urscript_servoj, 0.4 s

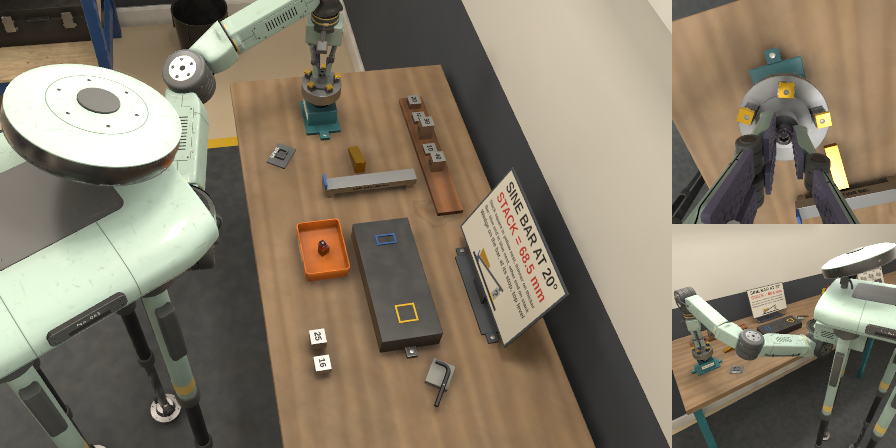R joints -60 108 77 67 78 108 122, 764 248 170, 1 0 -100, 73 -68 0, 14. Torso joints 607. Base. Camera -78 -749 1329, 40 43 -81, 78 -62 6
servoj([-1.0558, 1.8834, 1.3403, 1.1780, 1.3615, 1.8908, 2.1268])
rq_move(225)
set_torso([0.607])
set_base([0.000, 0.000, 0.0000])

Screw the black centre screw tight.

servoj([-1.0544, 1.8794, 1.3356, 1.1775, 1.3676, 1.8960, 2.6033])
rq_move(208)
